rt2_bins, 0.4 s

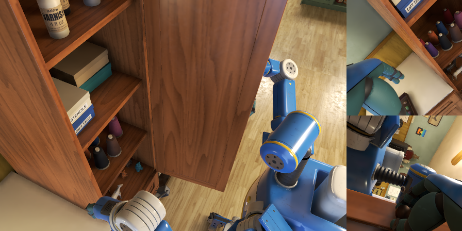R 276 -98 1318, -13 94 -33, -97 -5 24, 15, tips 16 28 124, 22 59 126, 4 57 123. L 444 452 1385, 0 0 -100, -100 0 0, 96, tips 15 12 123, 21 -106 124, 4 -106 125. Base. Camera 204 612 2079, 30 -59 -75, -89 -46 1

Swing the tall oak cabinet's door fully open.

0 128 126 128 128 128 128 20 127 100 128 127 162 127 128 165 128 128 128 128 128 128 128 0 128 128 128 128 128 128 128 128 128 128 128 128
